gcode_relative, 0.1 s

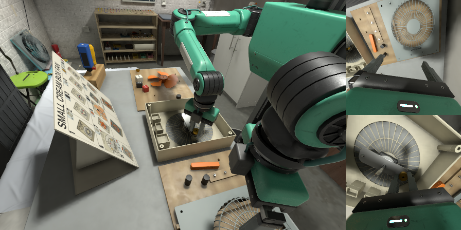R 569 75 855, 0 0 -100, -49 87 0, 23. L 687 351 1015, 0 1 -100, 57 82 1, 110. Base. Camera 874 393 1302, -39 -64 -66, -89 45 8

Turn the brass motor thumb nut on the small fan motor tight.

T1 G91 G1 X0.0 Y0.0 Z0.0 A0.1 B-0.2 C-12.0 S18.6
